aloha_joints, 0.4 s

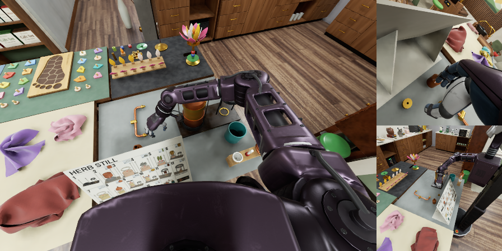R joints 77 13 -106 90 108 -45 -54, 378 114 179, -1 0 -100, -47 88 0, 44, tips 13 11 104, 18 67 105, 3 68 105, -11 68 102, -23 69 92. Torso joints 770. Base. Camera 116 -6 712, 47 -3 -88, -7 -100 0
[1.342, 0.223, -1.842, 1.563, 1.883, -0.791, -0.943, 0.54, 0.013, 0.011, 0.104, 0.018, 0.067, 0.105, 0.003, 0.068, 0.105, -0.011, 0.068, 0.102, -0.023, 0.069, 0.092, 0.770, 0.000, 0.000, 0.000]

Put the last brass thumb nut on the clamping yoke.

[1.132, 0.120, -1.877, 1.297, 1.863, -0.745, -1.159, 0.54, 0.013, 0.011, 0.104, 0.018, 0.068, 0.105, 0.003, 0.068, 0.105, -0.011, 0.068, 0.102, -0.023, 0.069, 0.092, 0.770, 0.000, 0.000, 0.000]
